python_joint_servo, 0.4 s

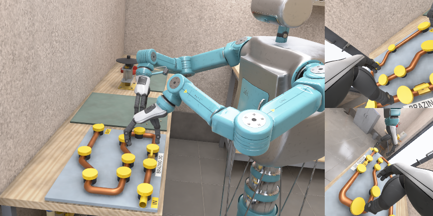R joints 61 40 -46 95 79 -75 -26, 520 -162 151, 0 0 -100, 39 92 0, 79, tips 15 1 124, 24 94 125, 7 94 126. L joints 75 26 -73 100 38 -84 66, 556 81 143, 0 0 -100, -100 4 0, 79, tips 16 0 125, 24 -94 126, 6 -94 126. Torso joints 316. Base. Camera 744 986 634, -24 -90 -37, -97 23 8
right.servo_j([1.061, 0.696, -0.809, 1.664, 1.386, -1.317, -0.451])
right.gripper.move(0.079)
right.move_thumb(0.015, 0.001, 0.124)
right.move_index(0.024, 0.094, 0.125)
right.move_middle(0.007, 0.094, 0.126)
left.servo_j([1.316, 0.456, -1.278, 1.743, 0.668, -1.474, 1.145])
left.gripper.move(0.079)
left.move_thumb(0.016, 0.000, 0.125)
left.move_index(0.024, -0.094, 0.126)
left.move_middle(0.006, -0.094, 0.126)
torso.move(0.316)
base.move(0.000, 0.000, 0.000)

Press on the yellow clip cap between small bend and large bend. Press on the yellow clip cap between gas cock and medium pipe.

right.servo_j([1.001, 0.950, -0.709, 2.106, 1.194, -1.366, 0.257])
right.gripper.move(0.080)
right.move_thumb(0.015, 0.000, 0.124)
right.move_middle(0.007, 0.095, 0.126)
left.servo_j([1.341, 0.717, -1.155, 2.062, 0.840, -1.565, 1.083])
left.gripper.move(0.080)
left.move_thumb(0.016, 0.001, 0.125)
